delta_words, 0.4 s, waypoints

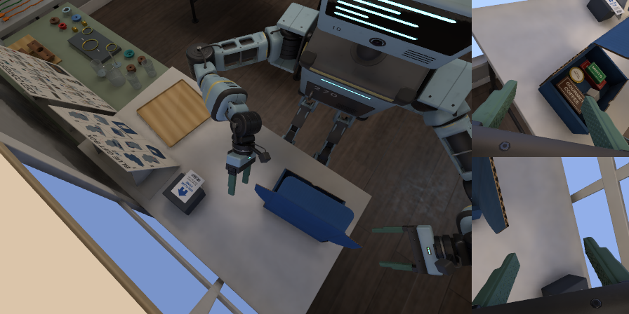R 1 711 206, -10 73 -67, -50 -62 -60, 80. L 405 691 18, -74 67 6, -10 -20 97, 80. Base. Camera 915, -1 92 40, 100 1 0

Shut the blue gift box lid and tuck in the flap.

R right 0 tipaway 0 L left 10 down 9 near 28 tipnear 28 cw 11 tipright 8 B500501500
